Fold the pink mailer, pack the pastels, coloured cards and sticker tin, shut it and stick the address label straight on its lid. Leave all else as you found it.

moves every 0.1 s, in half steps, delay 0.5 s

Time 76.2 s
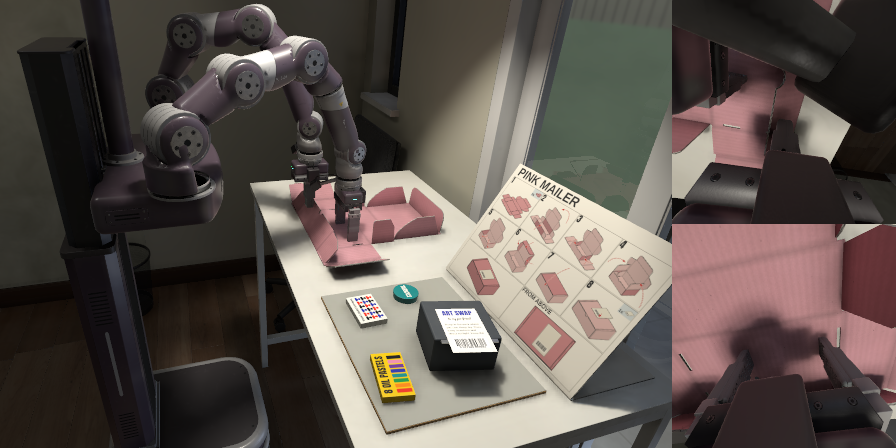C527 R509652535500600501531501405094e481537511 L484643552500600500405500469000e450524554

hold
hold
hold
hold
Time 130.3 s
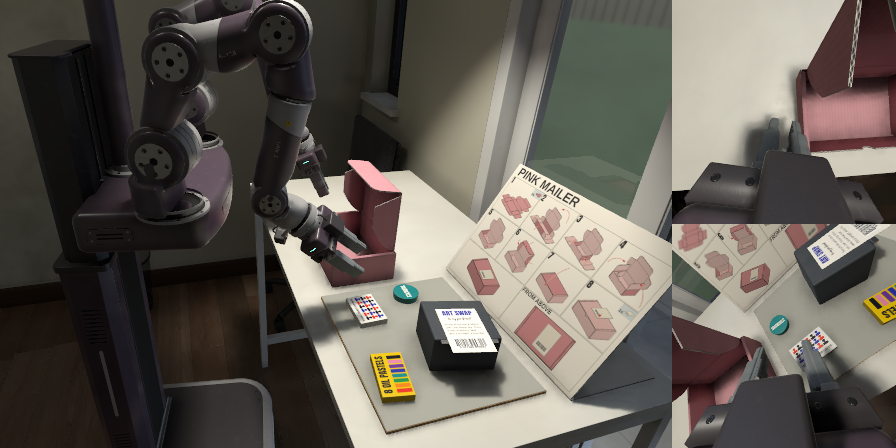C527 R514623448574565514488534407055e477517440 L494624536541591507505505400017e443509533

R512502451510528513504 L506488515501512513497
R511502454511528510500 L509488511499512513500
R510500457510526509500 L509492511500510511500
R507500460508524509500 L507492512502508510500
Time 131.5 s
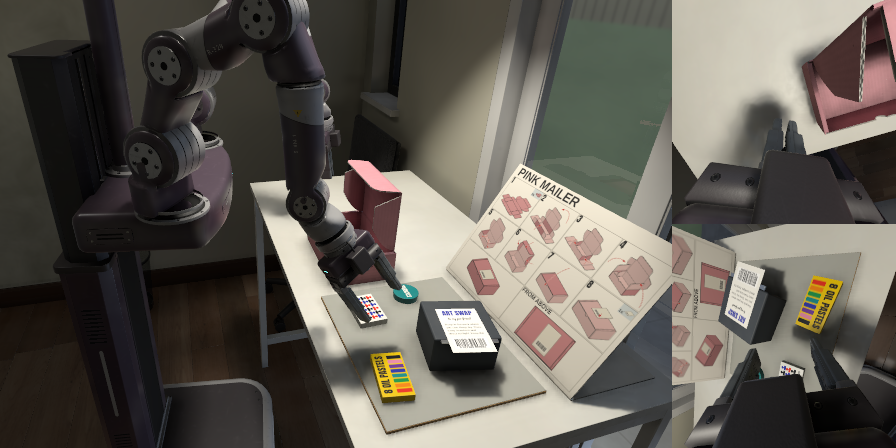C527 R522626418556582493431543442072e474511426 L496617545516599501478504403008e455499540

R503498477505518517500 L507494506501506506500
R504498474499516518500 L504494505501504506500
R504498479499514518500 L504492505500504504495
R504500483502516521500 L507492506500506504500
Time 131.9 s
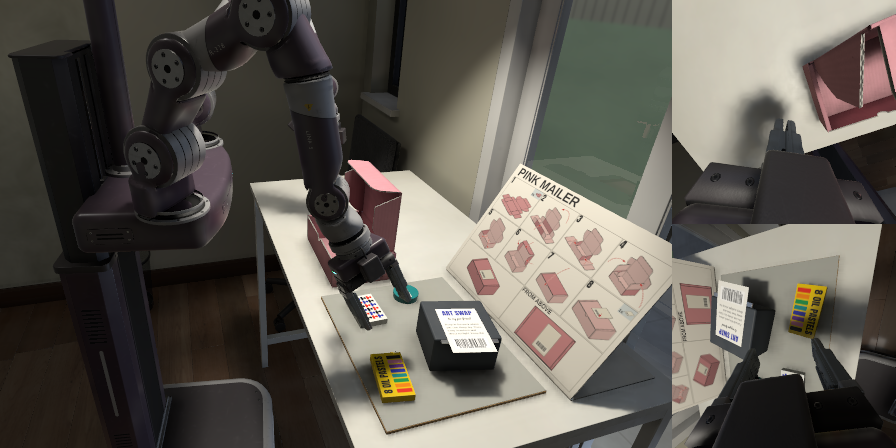C527 R524626413545589492419537455075e475510425 L498615546511599500472503404004e455499541

R505500481504520524504 L507492506501506506500
R504498479499518522500 L505494507501506506500
R504498479491516519500 L504494505500504504500
R504498483486516517500 L504494505502504504500
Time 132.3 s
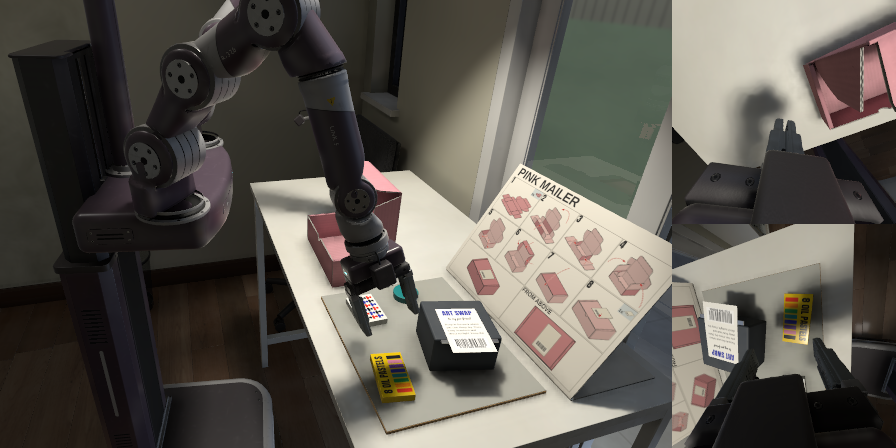C527 R525626407531594490410526466079e478509423 L500614547506600500469502405004e457500542

R503496486487514514500 L502494506502504504500
R501496491491508508500 L502496504
R498498496
hold
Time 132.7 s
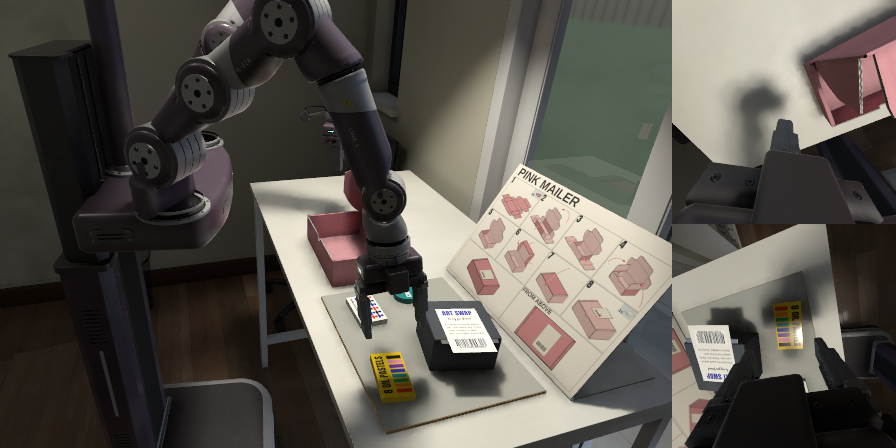C527 R526627403513598487403510479083e482512422 L502613548502600500464501407000e458501542

R498498501500500500500
hold
hold
hold
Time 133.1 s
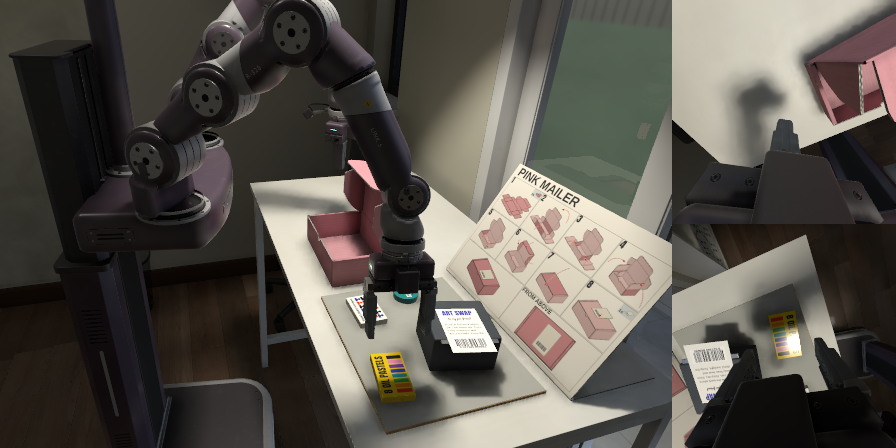C527 R527627401503598479401500486083e485515424 L503612549500600500462500407000e459501542

hold
R497510497500500500495
R498524494
R500544496
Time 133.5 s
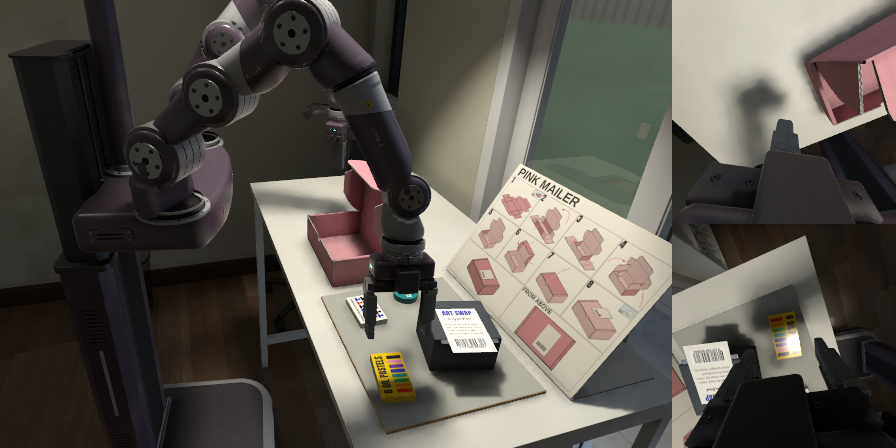C527 R527627401503598479401500487083e486515424 L503612549500600500462500407000e459501542

R499558498
R498564501
R498560501
R496550502
R499538503499498498492
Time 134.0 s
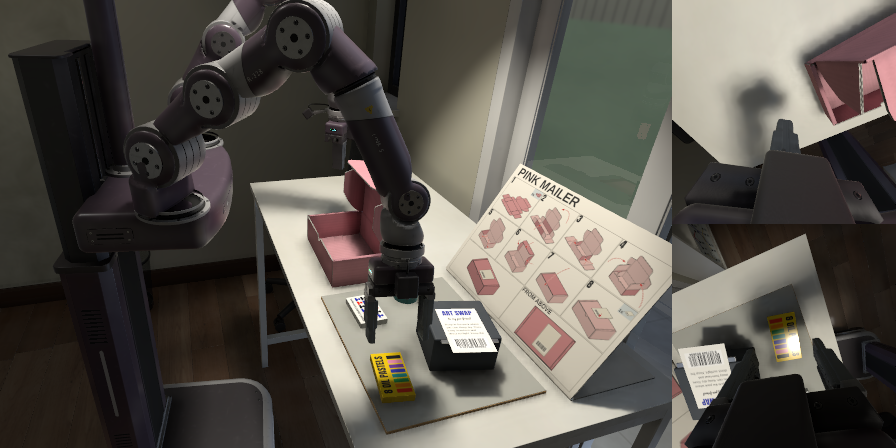C527 R527629400503598479401500487078e487517423 L503612549500600500462500407000e459501542

R499526503
R498516501
hold
hold
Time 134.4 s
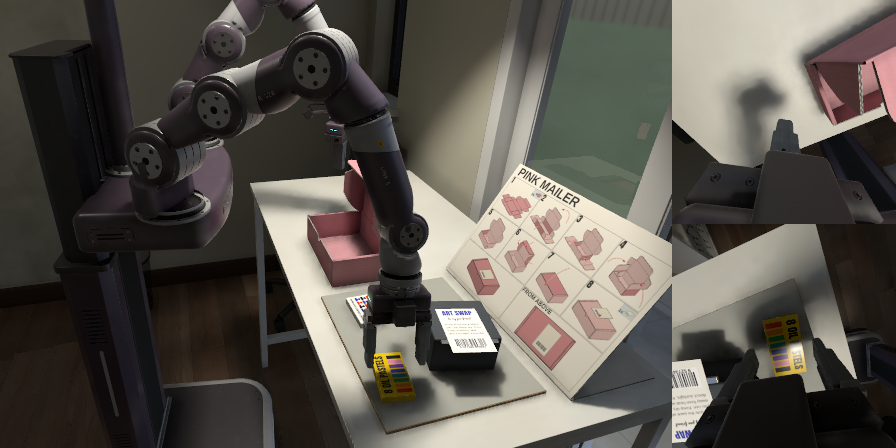C527 R527643400502598479401499487078e493526421 L503612549500600500462500407000e459501542

hold
R498498501500500500471
hold
hold
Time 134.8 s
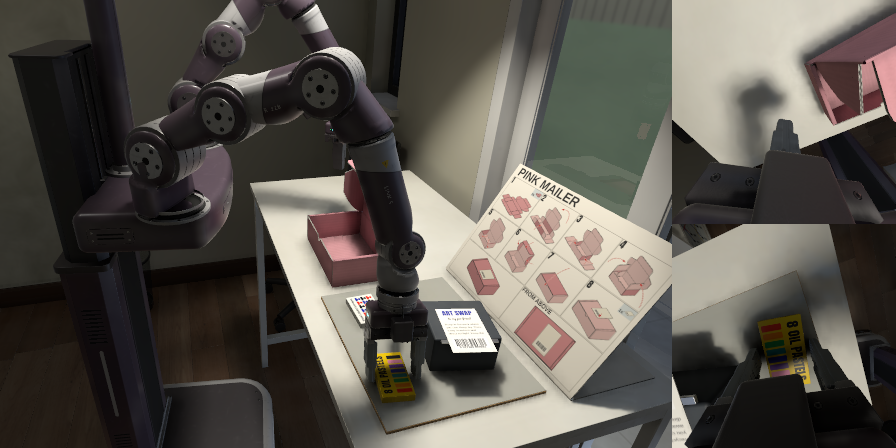C527 R527650400503598479401500486070e495532420 L503612549500600500462500407000e459501542

hold
hold
hold
hold
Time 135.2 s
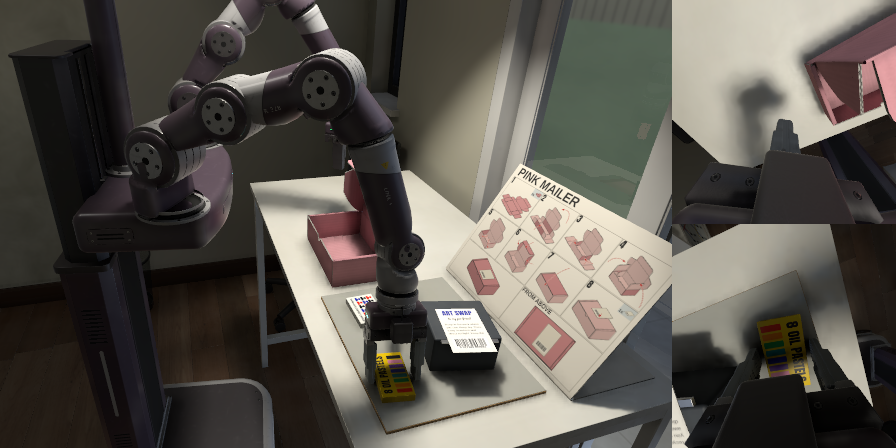C527 R527650400503598479401500486068e495532420 L503612549500600500462500407000e459501542

hold
R498458501
R497418503
R492392517500490500500
R489390535501476502500
R482422569501452502500
R476464602501432502500
R472490617501424502500
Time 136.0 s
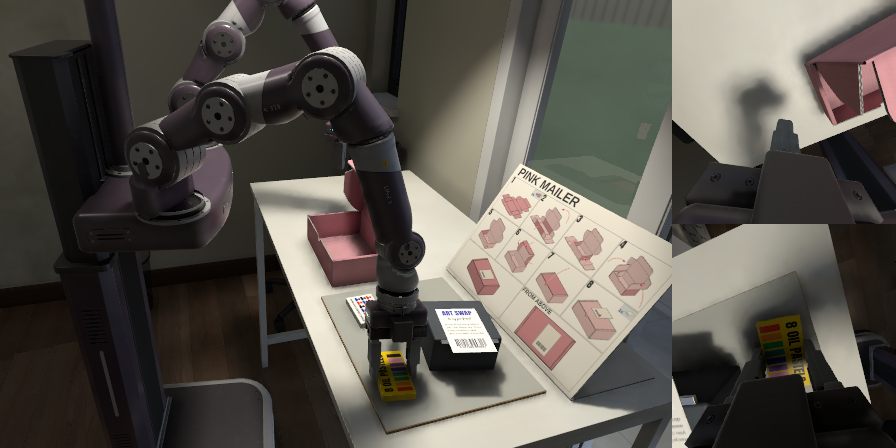C527 R528647400503598479401500486055e494529421 L503612549500600501462500407000e459501542

R471500619501422502500
R469502620503422501500 L498498501
R466504619503422501500
R465504622503420501500
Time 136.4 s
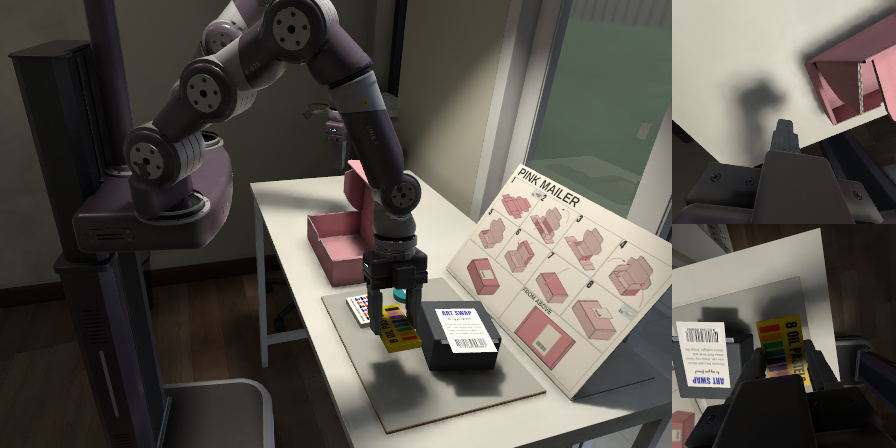C527 R526626408508598480406501467055e484512427 L503612549500600501462500407000e459501542

R466504623503424501500
R464504629501436502500
R461504632501450502500
R459504633503458501500
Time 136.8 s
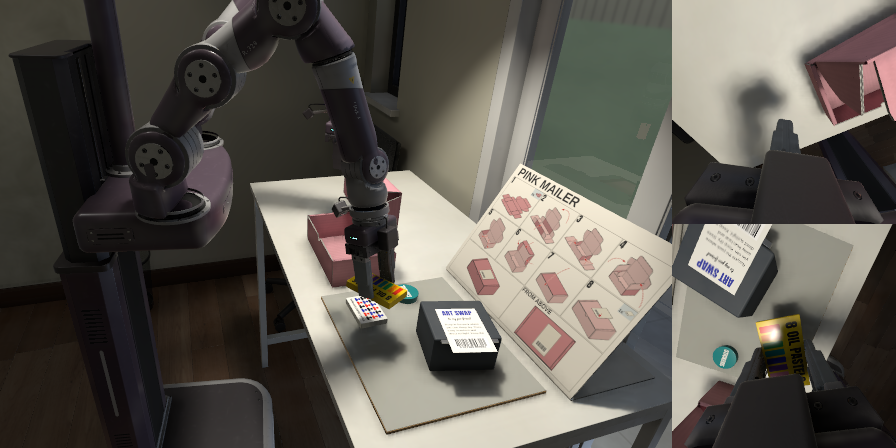C527 R520625433517598486439500421055e479507440 L503612549500600500462500407000e459501542

R460504630503464501500
R460504630503466501500
R464510629503468501500
R482534615503476501500
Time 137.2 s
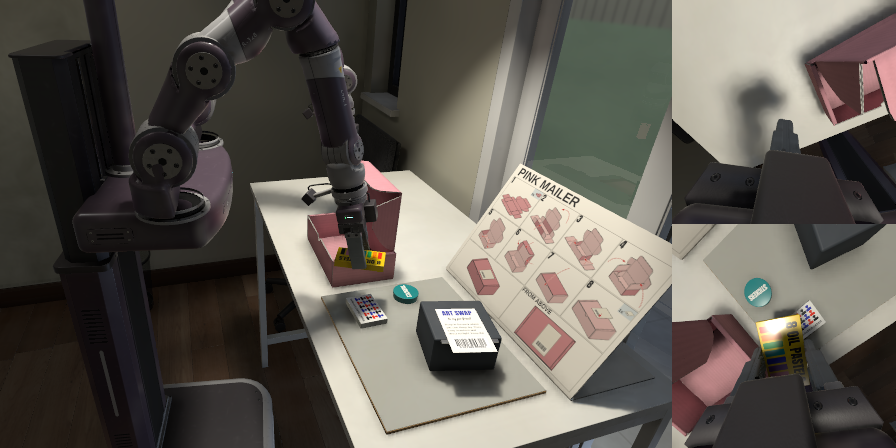C527 R513626459521598497488499401055e475506454 L503612549500600500462500407000e459501542

R502562595503482501500
R513588560
R514596527e540586542
R508570508e528562525
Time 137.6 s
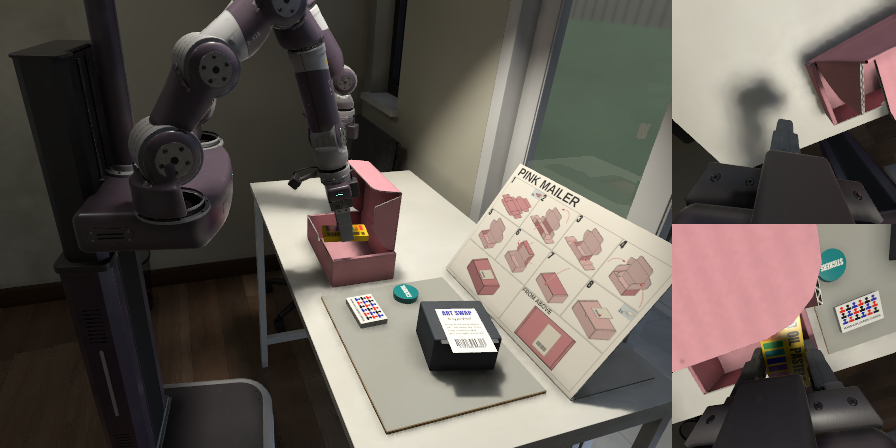C527 R506626488521598502517499401055e470507470 L503612549500600500462500407000e459501542

R501538502
R497520499
R499510498
R498504496
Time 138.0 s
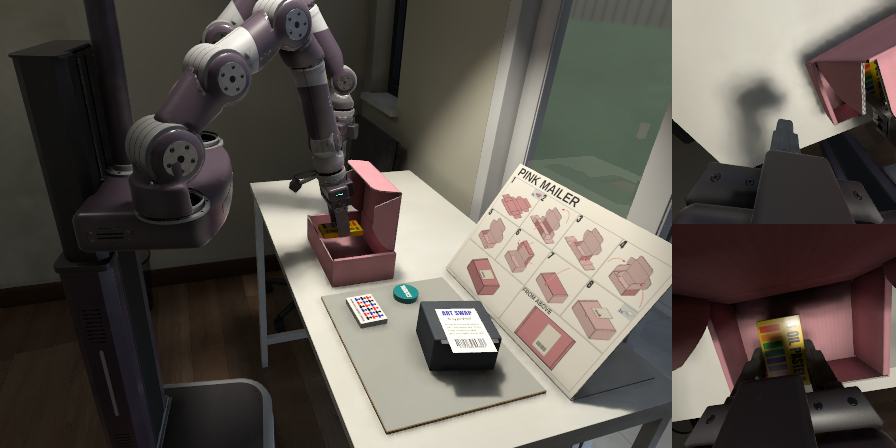C527 R505639508519598505530499404055e473520485 L503612549500600500462500407000e459501542

R499500498500500500513
hold
hold
hold
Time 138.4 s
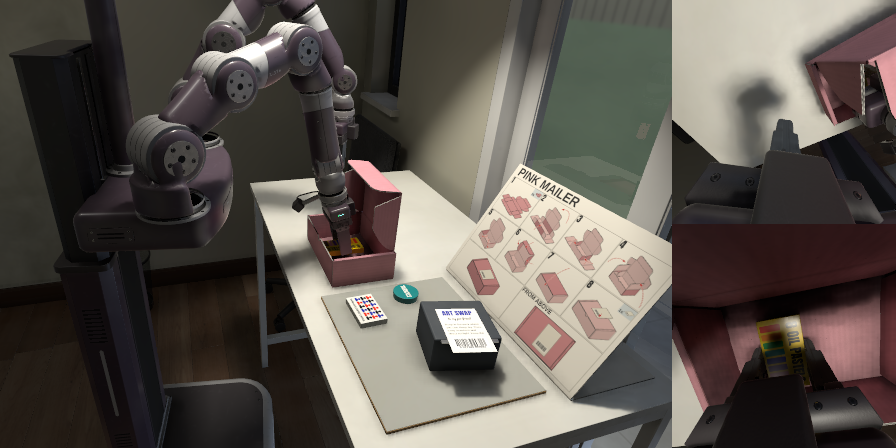C527 R506650509520598506530500405055e477529488 L503612549500600500462500407000e459501542

hold
hold
hold
hold
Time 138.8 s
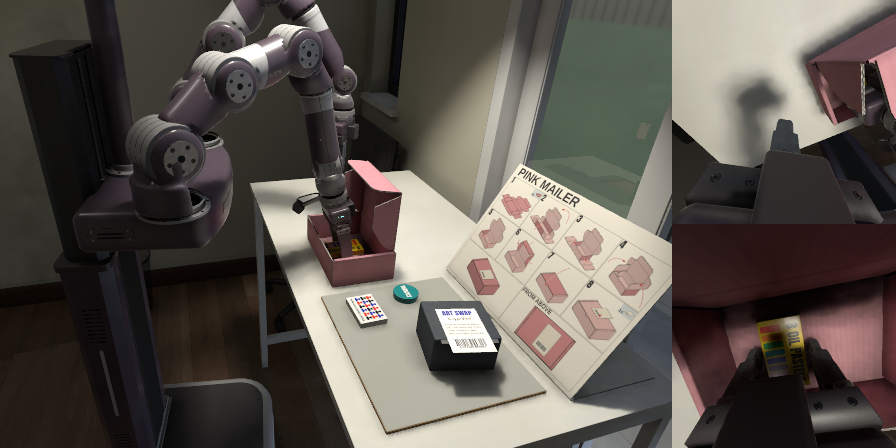C527 R506651509520598506530500405068e477530488 L503612549500600500462500407000e459501542

R498500494
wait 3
R494460496
R488420492
R476398473500504500500
R470400450500512500504
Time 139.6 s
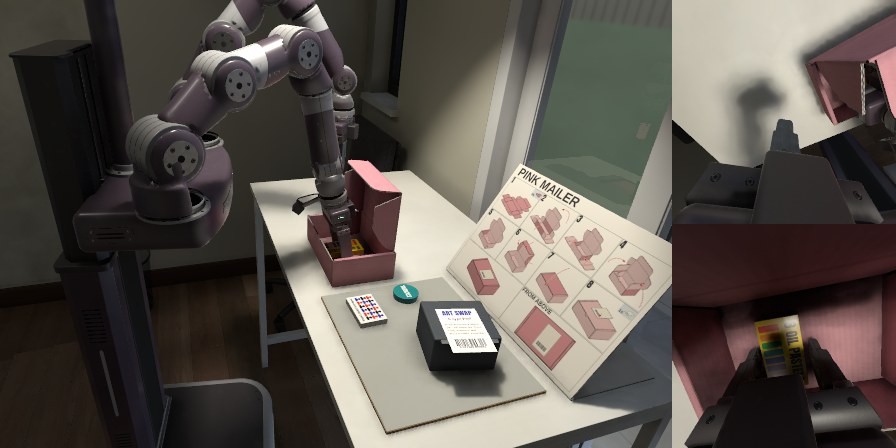C527 R506651509520598506530500405068e477530488 L503612549500600500462500407000e459501542

R488430420500538500500
R512468397498564501503
R526490389498576501500
R528496388500578500503
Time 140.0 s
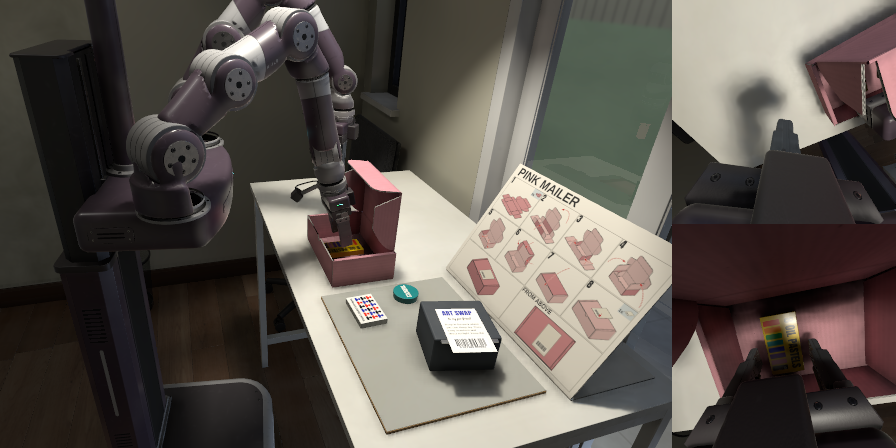C527 R505640508520598506529500404068e475522486 L503612549500600500462500407000e459501542

R526496389500578500500
R526494389498580501504
R527494390497578499500
R529498394497578499500
